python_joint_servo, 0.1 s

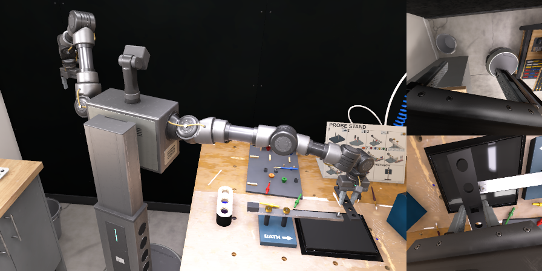R joints 137 79 123 23 35 72 108, 182 -924 167, 0 0 -100, -38 92 0, 35. L joints 159 10 118 116 19 44 132, 307 575 345, 0 0 -100, 0 -100 0, 110. Torso joints 780. Base. Camera -1000 -755 1083, 79 32 -51, 39 -92 2
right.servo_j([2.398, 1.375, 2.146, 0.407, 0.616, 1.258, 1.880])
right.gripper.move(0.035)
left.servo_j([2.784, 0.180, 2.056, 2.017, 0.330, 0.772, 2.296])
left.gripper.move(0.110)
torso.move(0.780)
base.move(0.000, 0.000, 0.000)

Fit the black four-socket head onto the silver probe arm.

right.servo_j([2.284, 1.419, 2.365, 0.325, 0.296, 1.330, 1.641])
right.gripper.move(0.029)
left.servo_j([2.782, 0.181, 2.057, 2.015, 0.329, 0.771, 2.296])
